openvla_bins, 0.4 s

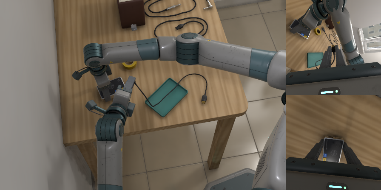R -158 -17 1615, 6 48 88, -38 -80 46, 69. L -42 -44 1365, 22 -57 79, 22 -76 -61, 14. Camera 1419, -6 -48 -88

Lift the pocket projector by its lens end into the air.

126 114 104 127 127 129 118 127 126 128 128 128 128 0
